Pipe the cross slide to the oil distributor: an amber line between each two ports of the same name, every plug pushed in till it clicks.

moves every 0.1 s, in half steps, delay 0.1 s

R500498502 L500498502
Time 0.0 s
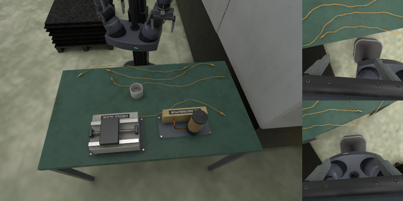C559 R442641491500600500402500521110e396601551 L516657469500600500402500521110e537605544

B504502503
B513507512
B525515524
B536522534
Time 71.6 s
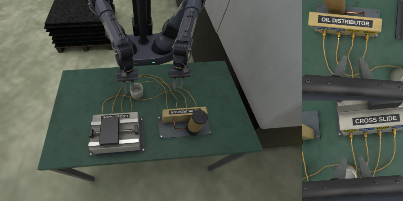C559 R467689380502594465400499492028e431608465 L537688386503594465400500492028e558609478

R497488536 L497490534
R498500524 L498498524
R499502512 L499502514
R499500506
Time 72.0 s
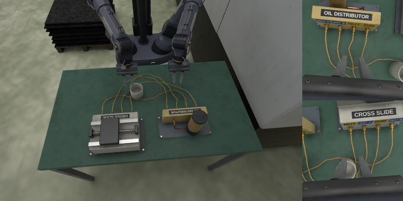C559 R467688385502594466400499492028e429606469 L537687391503594465400500492028e559608482

hold
hold
hold
hold
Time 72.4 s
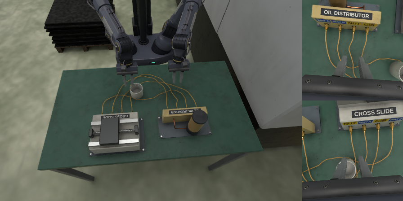C559 R467688385502594466400499492028e429606469 L537688391503594465400500492028e559608482

hold
hold
hold
hold
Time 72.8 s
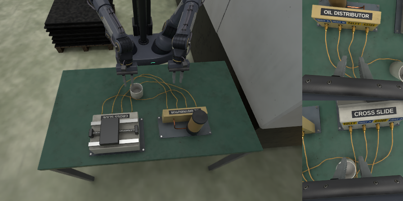C559 R467688385502594466400499492028e429606469 L537688391503594465400500492028e559608482

done
